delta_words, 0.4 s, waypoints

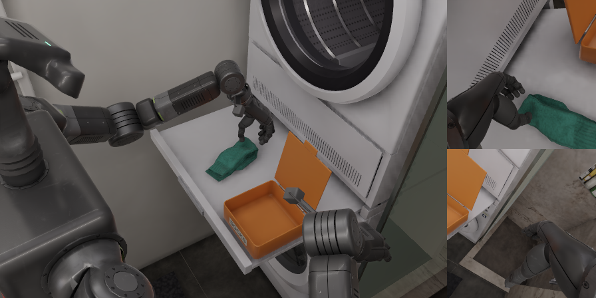R 240 733 445, 0 100 0, 82 0 57, 96, tips 15 -12 123, 21 106 124, 4 106 125, -13 107 122, -28 104 102. L 92 874 931, -17 99 -1, -98 -17 -8, 42, tips 15 -18 124, 21 -76 125, 4 -75 125, -12 -76 121, -28 -78 110. Base. Camera 932, 1 70 71, 100 -1 0

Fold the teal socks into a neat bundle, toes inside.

R left 1 L left 49 up 4 near 32 tipaway 3 ccw 26 tipright 10 open 1t500500500i500500500m500500500r500500500l500500500 B500500500
